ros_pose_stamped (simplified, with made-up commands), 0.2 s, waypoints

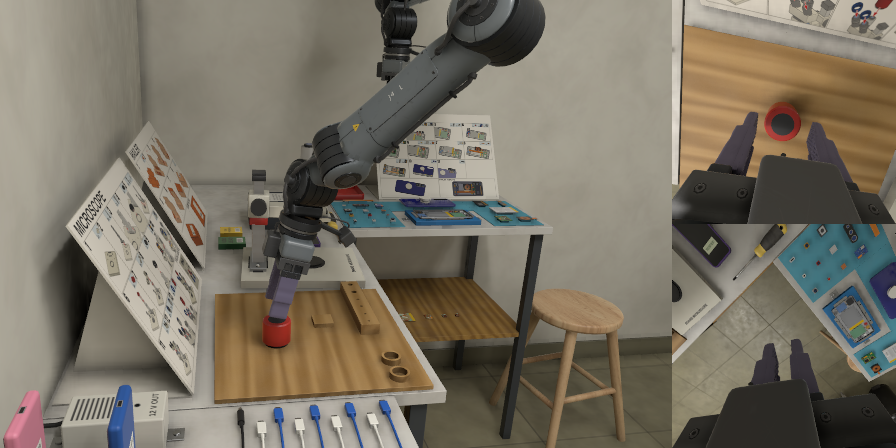R 300 -300 335, 0 0 -100, 0 -100 0, 17. L 309 364 85, 21 12 -97, 51 -86 0, 58. Base. Camera -65 1187 515, 30 -90 -31, -94 -33 5
right_pose: {position: {x: 0.3001, y: -0.2995, z: 0.3353}, orientation: {x: 1.000, y: -0.002, z: 0.001, w: 0.002}}
right_gripper: {position: 0.0175}
left_pose: {position: {x: 0.3089, y: 0.3642, z: 0.0854}, orientation: {x: -0.958, y: -0.260, z: -0.119, w: 0.032}}
left_gripper: {position: 0.0580}
base: {forward: 0.0000, left: 0.0000, turn_left: 0.000}

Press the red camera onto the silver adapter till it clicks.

right_pose: {position: {x: 0.3000, y: -0.2996, z: 0.3353}, orientation: {x: 1.000, y: -0.002, z: 0.001, w: 0.002}}
left_pose: {position: {x: 0.3088, y: 0.3642, z: 0.0855}, orientation: {x: -0.958, y: -0.260, z: -0.119, w: 0.033}}
base: {forward: 0.0001, left: -0.0001, turn_left: 0.000}
